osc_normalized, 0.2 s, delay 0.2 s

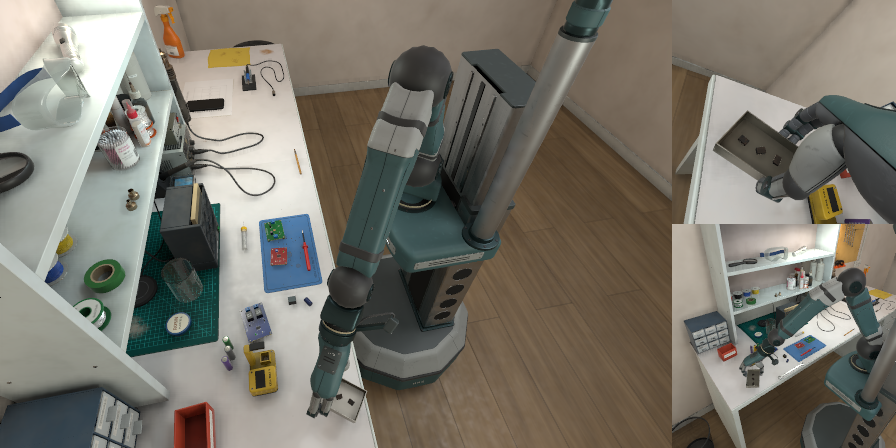R 367 442 67, 1 -1 -100, 57 82 0, 55, tips 15 11 124, 21 80 125, 4 81 125. Camera 400 653 804, -13 -64 -76, -98 20 0

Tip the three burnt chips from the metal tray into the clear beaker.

[0.041, -0.054, 0.050, 0.002, 0.000, -0.035, 0.16, 0.000, 0.000, 0.000, 0.000, 0.000, 0.000, 0.000, 0.000, 0.000]
